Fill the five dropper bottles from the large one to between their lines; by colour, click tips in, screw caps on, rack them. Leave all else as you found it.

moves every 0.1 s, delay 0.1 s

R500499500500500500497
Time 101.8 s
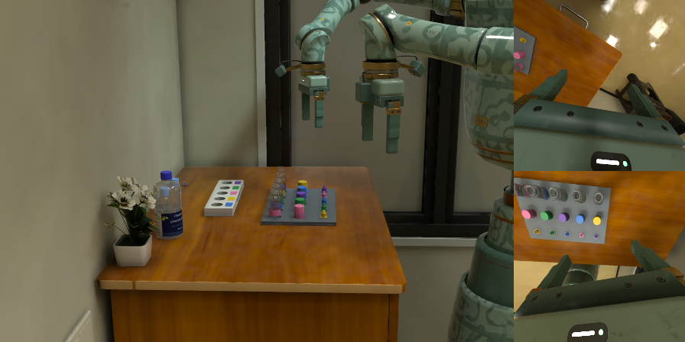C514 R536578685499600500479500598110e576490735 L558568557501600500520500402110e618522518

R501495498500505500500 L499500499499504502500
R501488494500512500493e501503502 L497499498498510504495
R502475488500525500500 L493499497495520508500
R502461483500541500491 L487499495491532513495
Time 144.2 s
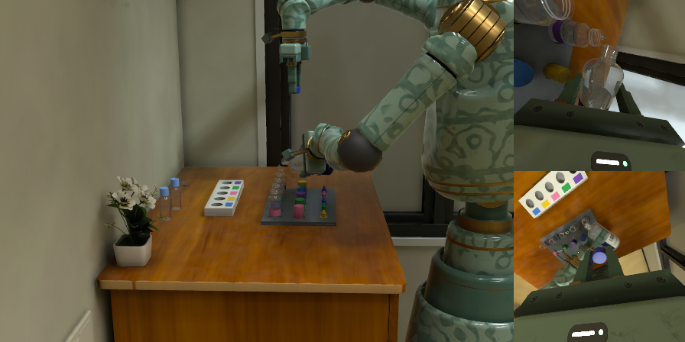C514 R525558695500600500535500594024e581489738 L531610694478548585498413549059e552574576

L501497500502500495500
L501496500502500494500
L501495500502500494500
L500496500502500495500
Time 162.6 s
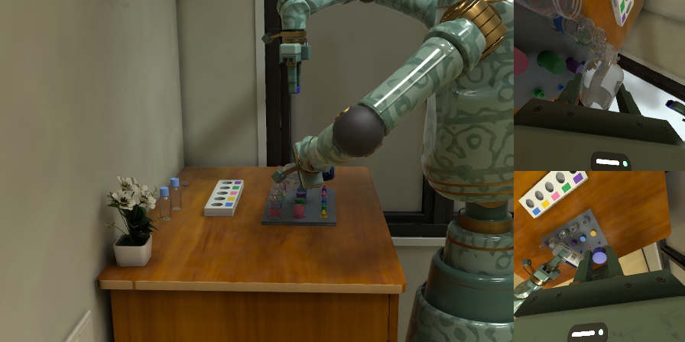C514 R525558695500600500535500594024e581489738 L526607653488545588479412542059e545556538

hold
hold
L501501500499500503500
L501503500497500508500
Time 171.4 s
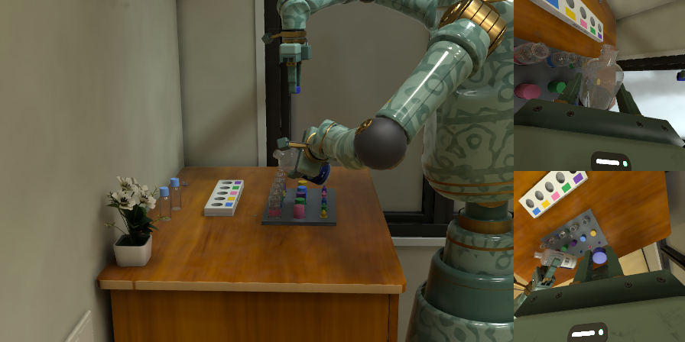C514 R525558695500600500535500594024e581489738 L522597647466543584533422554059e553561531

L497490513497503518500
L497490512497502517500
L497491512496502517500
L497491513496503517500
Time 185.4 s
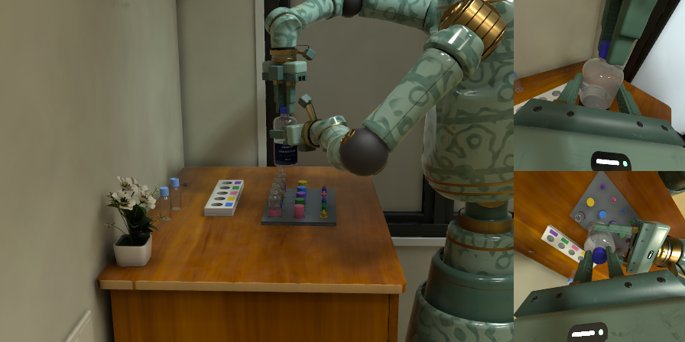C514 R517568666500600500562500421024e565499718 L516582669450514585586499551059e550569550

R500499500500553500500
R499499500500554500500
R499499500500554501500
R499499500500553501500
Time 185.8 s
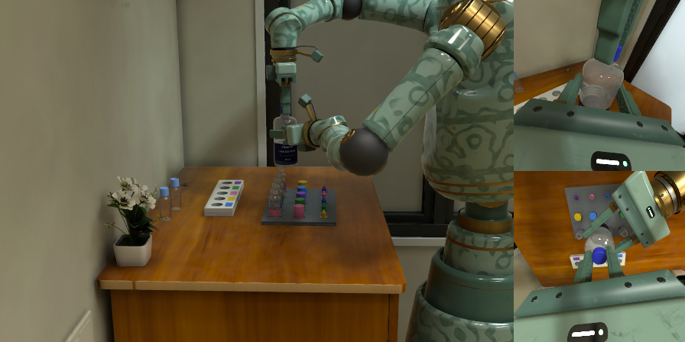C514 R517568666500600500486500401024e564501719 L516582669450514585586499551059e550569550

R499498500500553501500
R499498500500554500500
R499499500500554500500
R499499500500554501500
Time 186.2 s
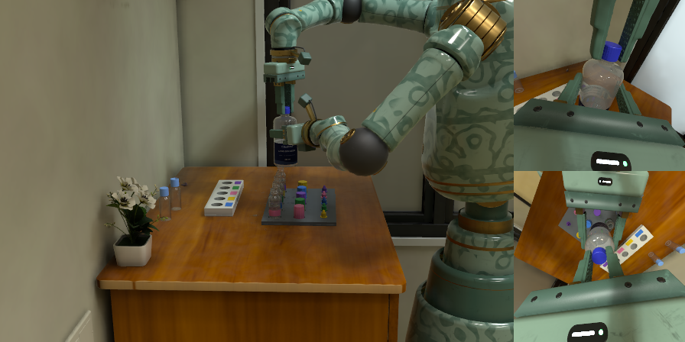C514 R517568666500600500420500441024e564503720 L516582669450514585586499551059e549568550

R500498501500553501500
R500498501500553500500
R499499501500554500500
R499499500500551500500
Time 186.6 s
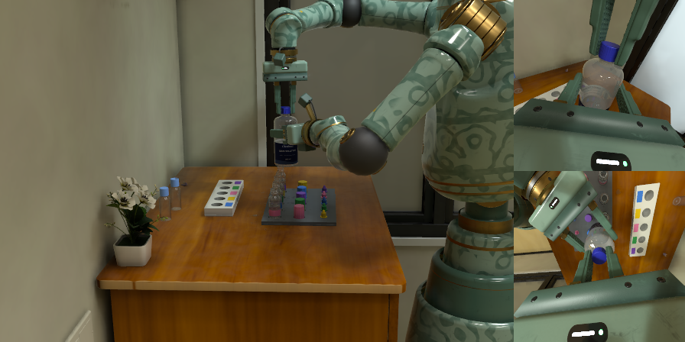C514 R517568666500600499400500504024e564506720 L517582669451514586587500550059e549568550

R499498500500534500500
R500498500
hold
hold
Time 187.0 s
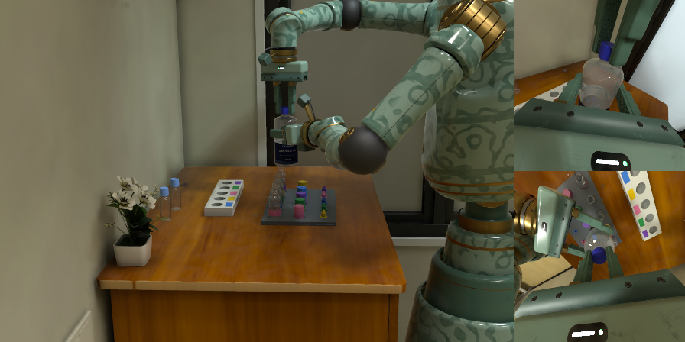C514 R517568666500600499408500540024e564508721 L517582669453513587588499548059e549568549

R499499500501504501522
hold
R501499500
hold
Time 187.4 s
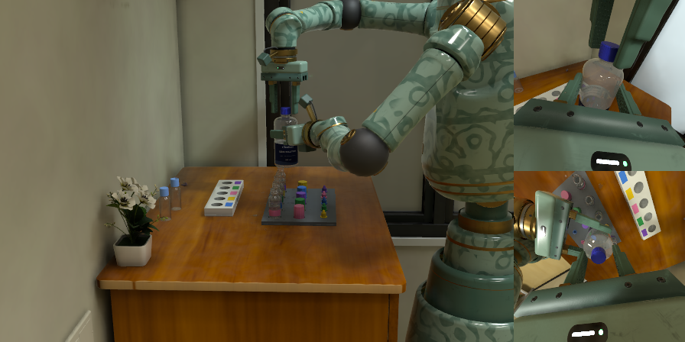C514 R517567666499600500409499542046e564507721 L517582669450514585586500551059e550569550

R501499500
R500494500
R500488500
R501481500
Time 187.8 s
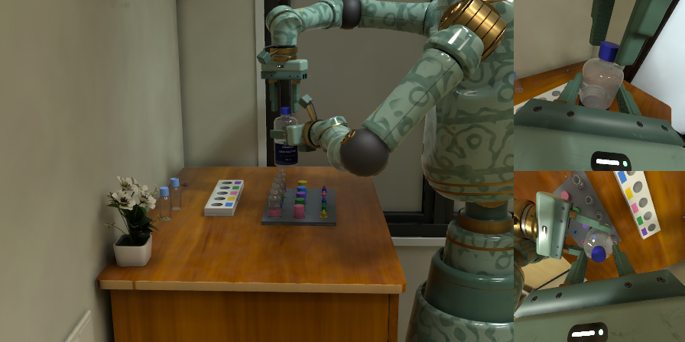C514 R517565666499600500410499543046e564506721 L517582669450514586586500550059e550569550

R501477500 L500499499
R500479500 L497499495500498500500
R500485500 L493499490500496500500
R501492499 L486500482500492500500
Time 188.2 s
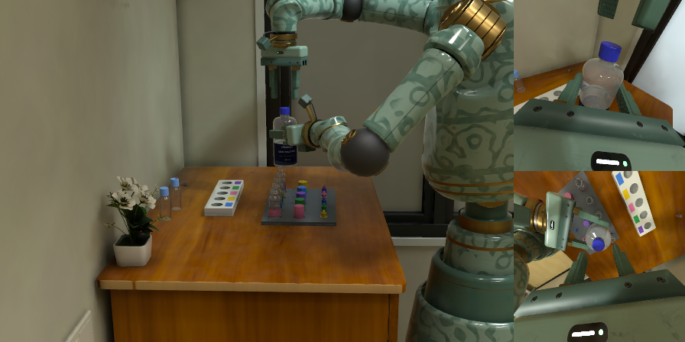C514 R517557666499600500410499543046e565501720 L515582667448514584585500553059e550569549

L480500475500488500500
L476499468501485500500
L472499463501483500500
L471499461500482500500
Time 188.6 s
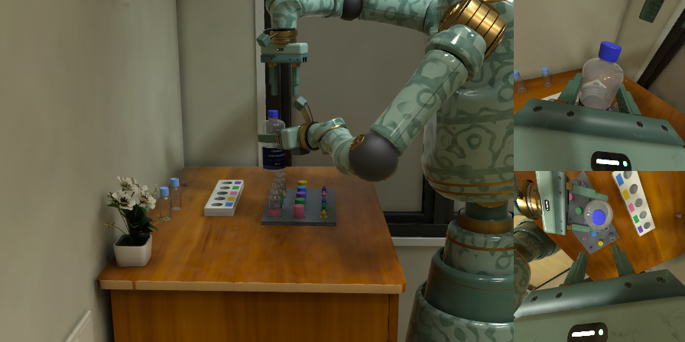C514 R517556666499600500410499543046e565501720 L505582654431514572572499569059e554570544

L470499460500482501500
L471499460500482500500
L471499460500482500500
L471499460500482500500
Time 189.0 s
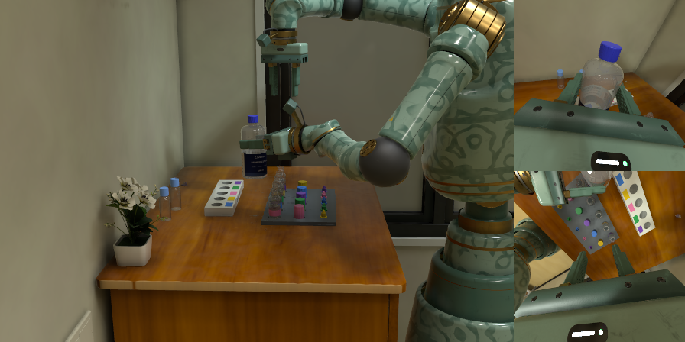C514 R517556666499600500410499543046e565501720 L491582637415514551552499586059e558571539

L471500459500482500500
L472499460500482500500
L473499460500482500500
L473501463500483500500
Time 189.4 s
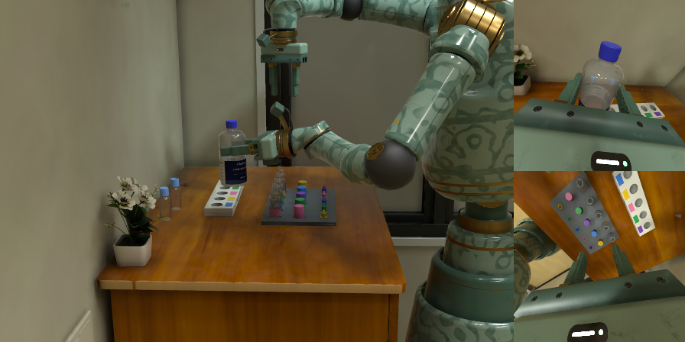C514 R517556666499600500410499543046e565501720 L480582622406514530531500595059e560572538

L472504467500485500500
L471509474500488500500
L470513483500492500500
L468520493500495500500
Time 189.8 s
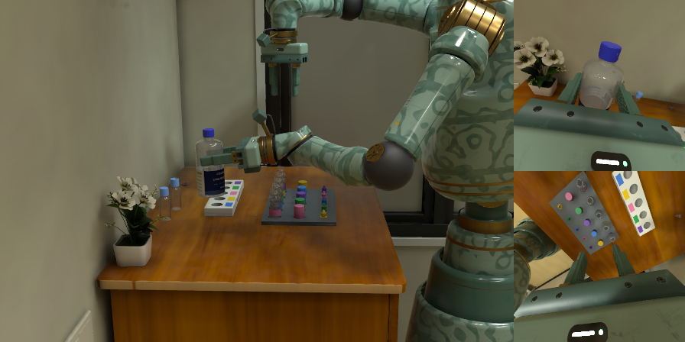C514 R517556666499600500410499543046e565501720 L466586608401514510510500600059e559573542

L467524499
L467526502
L469526503
L473526503
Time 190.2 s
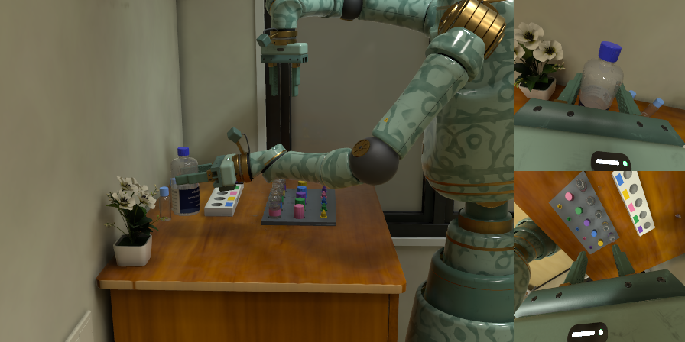C514 R517556666499600500410499543046e565501720 L453596608401514508508500600059e555573549

L478524503
L486520503
L493516502
L498512502
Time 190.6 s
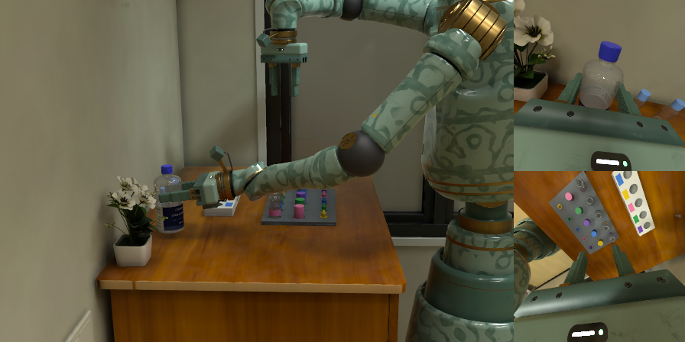C514 R517556666499600500410499543046e565501720 L444607609401514508508500600059e550572561

L499507501
L500503501
L501502500
hold
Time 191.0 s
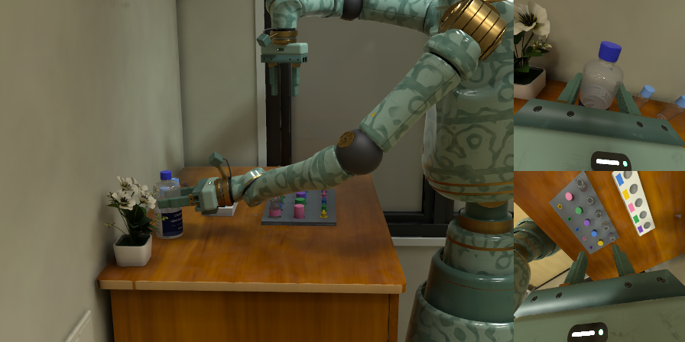C514 R517556666499600500410499543046e565501720 L444608609401513508508500600059e550572563

L500502500501500499525
hold
hold
hold
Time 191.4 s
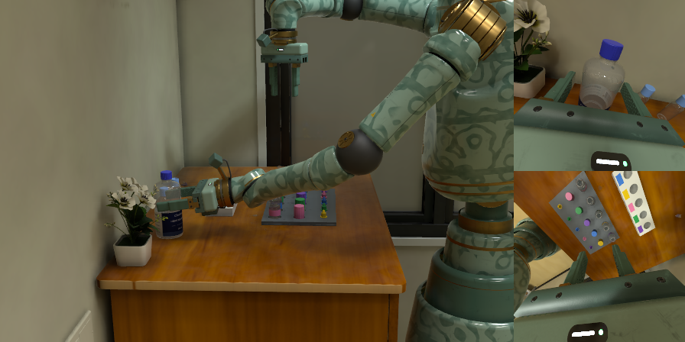C514 R517556666499600500410499543046e565501720 L444609609401514508508499600084e550572563

L501499500
hold
hold
hold
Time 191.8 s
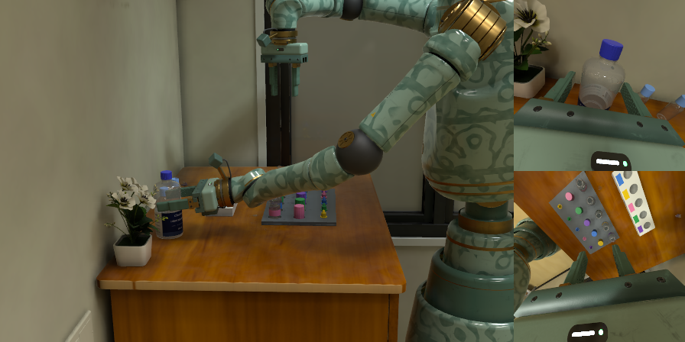C514 R517556666499600500410499543046e565501720 L444609609401514508508499600084e550572563

L510496499
L521493498
L533491497e516508471
L540489497
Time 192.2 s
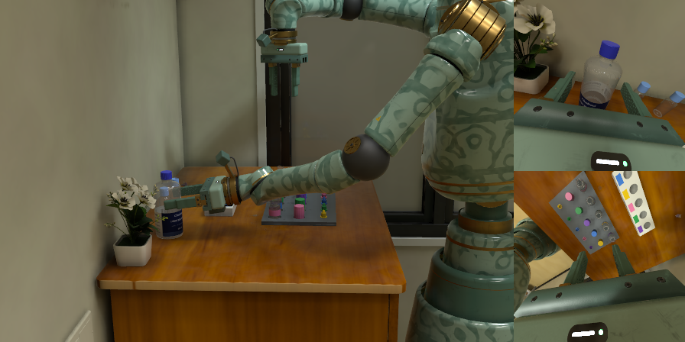C514 R517556666499600500410499543046e565501720 L452607609401514508508499600084e554574555

L536490498
L526492499
L513495500
L504498499
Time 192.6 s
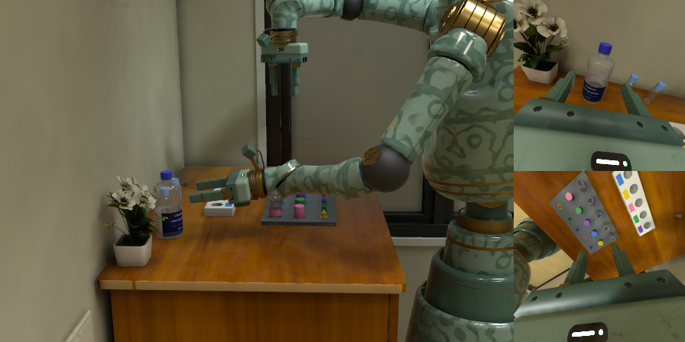C514 R517556666499600500410499543046e565501720 L464604608401514508508499600084e560576548

hold
hold
B500500501
B500502509
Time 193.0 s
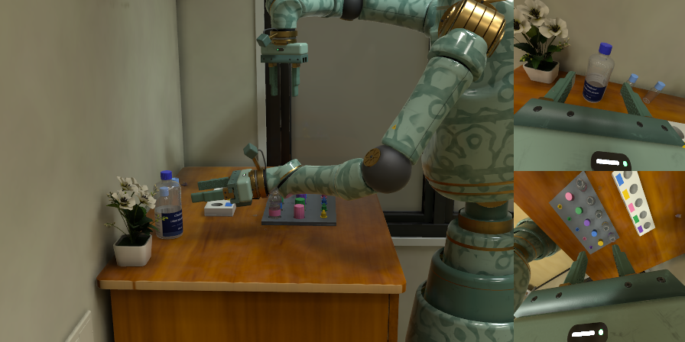C514 R517556666499600500410499543046e565501720 L464604608401514508508499600084e560576547

B500506524
B500511541
B499514555
B499516563
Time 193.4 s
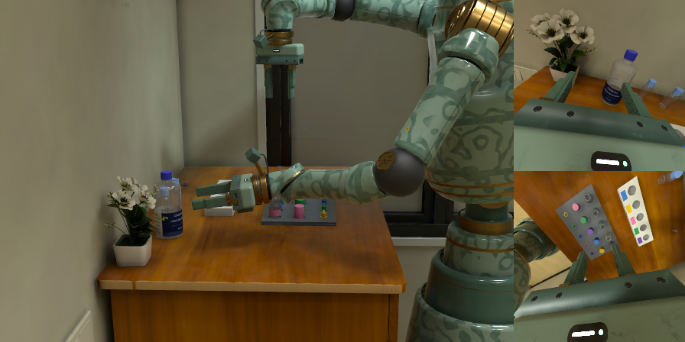C514 R513556652499600500406499535046e558501713 L465604590401514499499499600084e565577540

R501499500 B499517566
L501499501 B499516564
B499514556
B500511543
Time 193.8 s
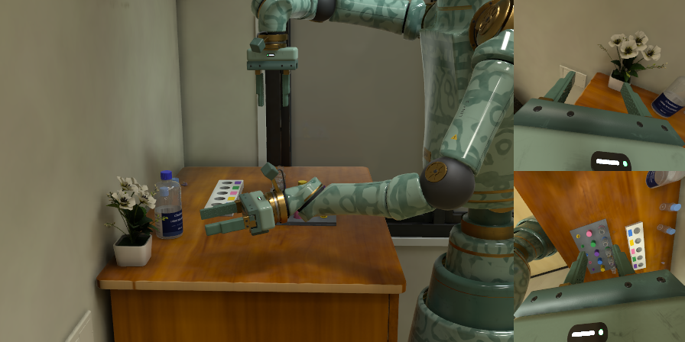C514 R508556618499600500401499514046e538501684 L475604546403514479478499598084e585576518

B500507528
L500499501499500500500
hold
hold
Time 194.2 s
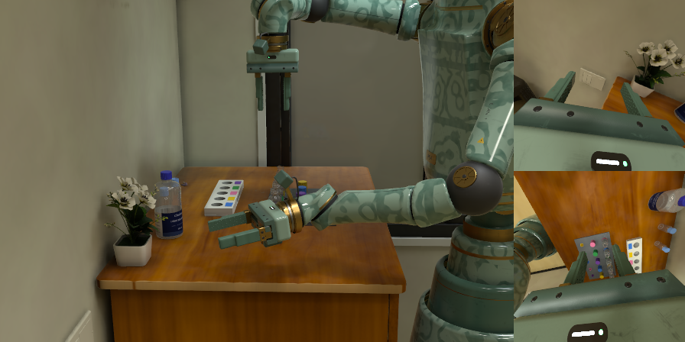C514 R508556610499600500400499509046e535501677 L478604537404514474474500596084e590576513

hold
hold
hold
hold
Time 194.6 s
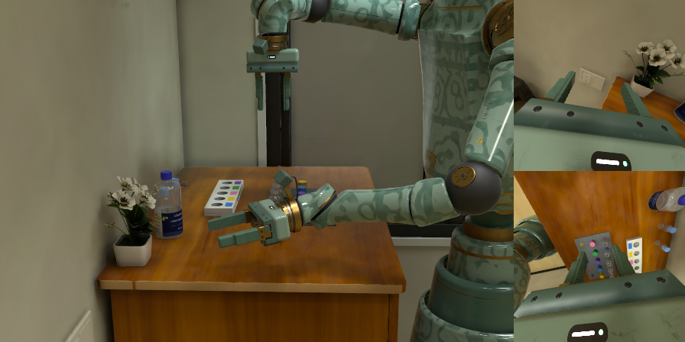C514 R508556610499600500400499509046e535501678 L478604537405514474473500596084e590576514

R504505505500496500500 L505494505500503500497
R507512512500491500494 L511487511500507499490
R513523523500483500500 L520475522500512498500
R519534532500476500494 L528465531500517498491
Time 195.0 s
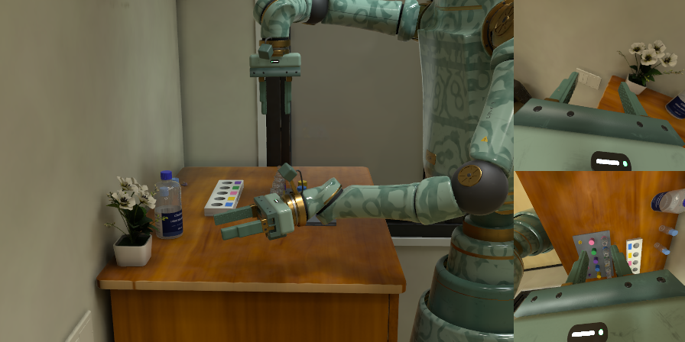C514 R511562615499600500400499495040e535503684 L483598542403516483483500599074e593574508

R524542540500471500500 L534461538499522498500
R525545543500468500494 L538463542499524498491
R526546544500467499500 L540471543499525498500
R526547544500467499495 L541482543500525498496
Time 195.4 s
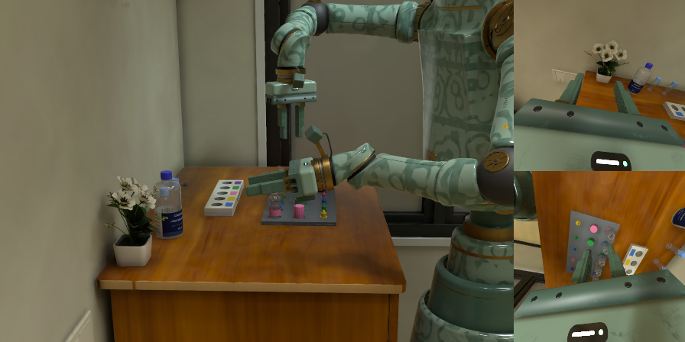C514 R521581633499600499413499451029e540512702 L499583559403519516517501599056e598565494

R526547544500467499500 L541492543500526499500
R526547544500466500500 L541497543500526499500
R526547544500466500500 L539499540500524499500
R525546544500467500500 L535500535500521500500
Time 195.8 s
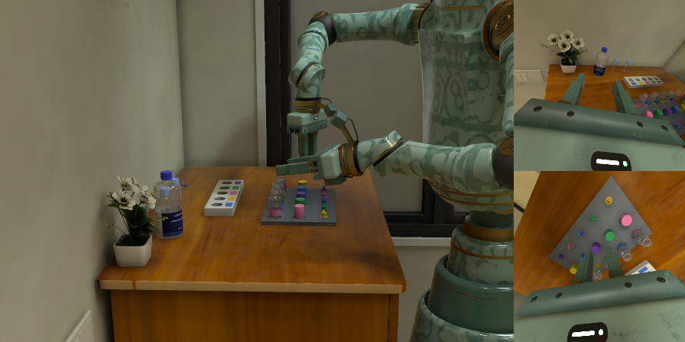C514 R532602652500600499448499415024e549520717 L517581576416521549550500586052e601559488

R524543541500470500500e520510523 L526500525500515500500
R521537536500473500500 L516500515500510500500
R515526526500480500500 L508500507
R510516516501488500500
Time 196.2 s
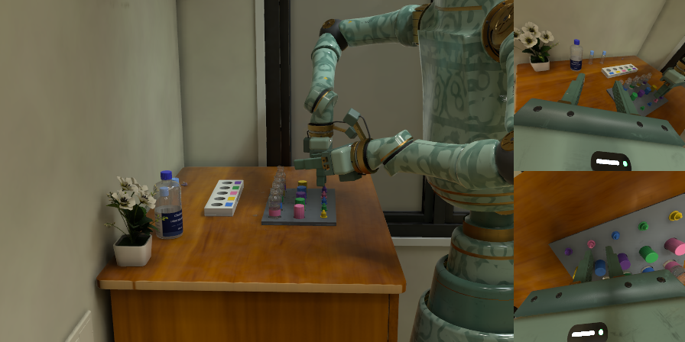C514 R541618667500600499485499401024e557524725 L525581584424521562563500577052e601558487

R505508508501495500500
hold
R499499500500500500500
hold
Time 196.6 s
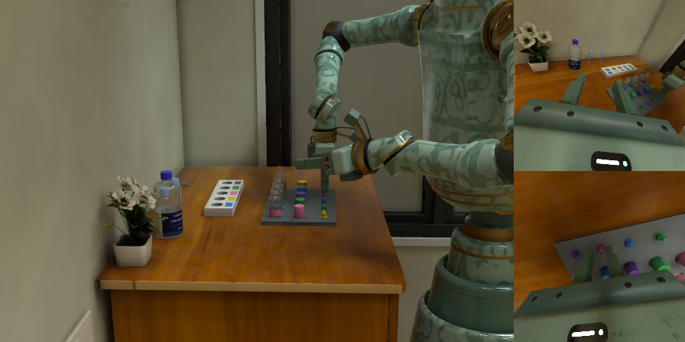C514 R542620669500600500490500401024e558524726 L525581584424521562564500577052e601558487

hold
hold
hold
R501500500
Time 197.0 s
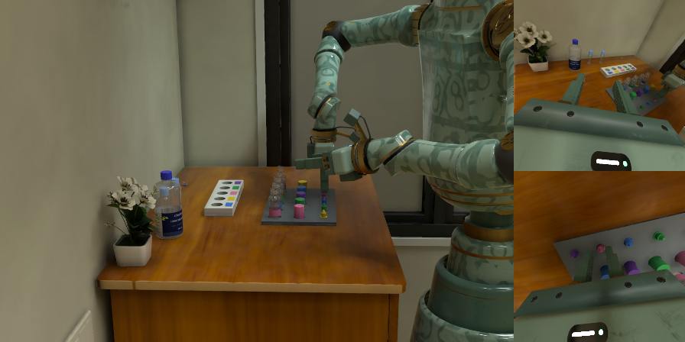C514 R542620669500600500490500401024e558524726 L525581584424521562564500577052e601558487

hold
Re505507503
Re511514507
R500500500e513517508
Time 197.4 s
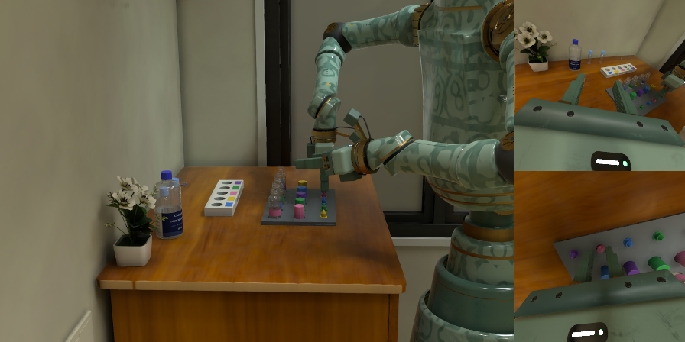C514 R542620669500600500490500401024e559525727 L525581584424521562564500577052e601558487

R500500500e513517507
Re513517506
Re511515505
hold
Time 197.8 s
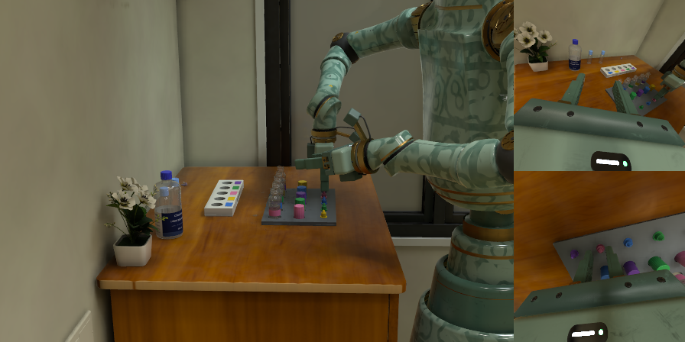C514 R542620669500600500490500401024e566534730 L525581584424521562564500577052e601558487

hold
hold
hold
R500502499
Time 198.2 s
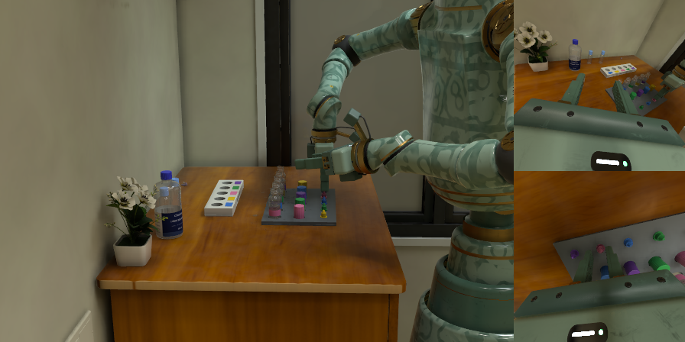C514 R542620669500600500490500401024e566535730 L525581584424521562564500577052e601558487

R500505499
R500508499
R500509499
R500508499
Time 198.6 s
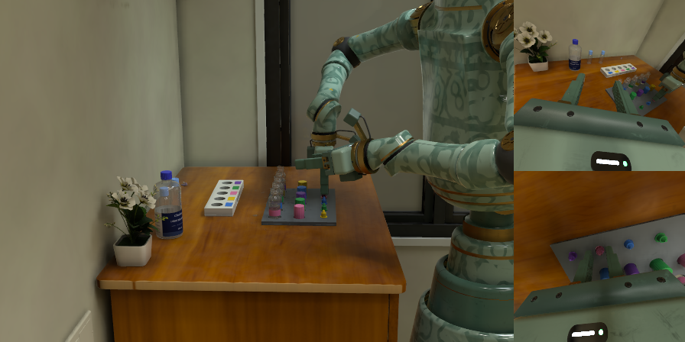C514 R542623669500600500490500401024e565536729 L525581584424521562564500577052e601558487

R499506500
hold
hold
R501499500500500500484
